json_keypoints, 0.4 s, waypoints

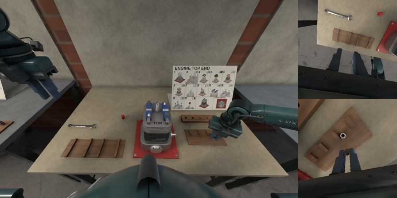R 365 -335 50, 1 -1 -100, -48 -88 1, 12. L 374 332 316, -1 0 -100, 0 -100 0, 29. Base. Head 0 41. Camera 113 0 528, 75 0 -66, 0 -100 0
{"right": {"points": [363.6, -333.3, 170.1, 372.7, -320.7, 50.0, 357.1, -349.0, 50.2]}, "left": {"points": [375.5, 332.0, 436.4, 374.5, 307.1, 316.5, 374.4, 355.9, 316.3]}, "base": [0.0, 0.0, 0.000], "head": [-0.001, 0.719]}

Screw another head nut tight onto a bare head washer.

{"right": {"points": [364.1, -303.3, 284.3, 365.8, -294.0, 164.2, 364.7, -314.0, 164.3]}, "left": {"points": [375.4, 331.8, 436.4, 374.4, 306.9, 316.5, 374.2, 355.6, 316.3]}}
